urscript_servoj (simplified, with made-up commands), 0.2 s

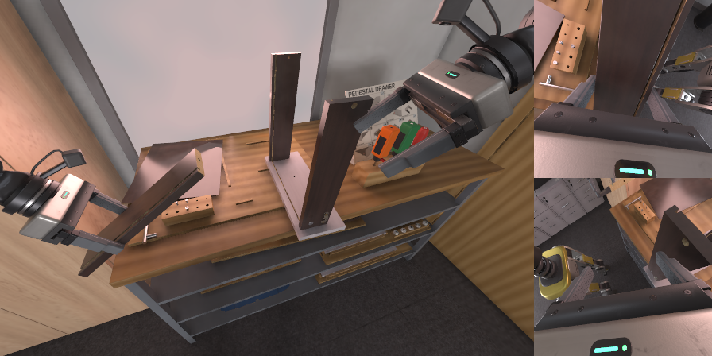R joints 58 66 -27 117 119 -87 -28, 369 -194 381, 9 70 -71, 99 -15 -2, 110. L joints 54 77 -58 111 109 -69 -49, 394 261 195, 7 -55 -83, -97 -24 7, 87. Torso joints 480. Base. Camera 124 -8 541, 75 -8 -66, -10 -99 0
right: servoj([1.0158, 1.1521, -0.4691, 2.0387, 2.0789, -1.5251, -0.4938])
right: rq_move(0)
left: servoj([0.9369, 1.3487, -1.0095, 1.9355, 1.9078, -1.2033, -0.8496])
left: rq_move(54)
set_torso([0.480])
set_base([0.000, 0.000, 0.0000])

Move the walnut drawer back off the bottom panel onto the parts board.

right: servoj([1.1872, 1.0731, -0.4769, 1.9470, 2.1400, -1.6045, -0.4235])
left: servoj([0.9191, 1.3036, -0.9816, 1.9453, 2.0190, -1.1251, -0.8810])
left: rq_move(103)
set_base([0.000, 0.000, 0.0002])
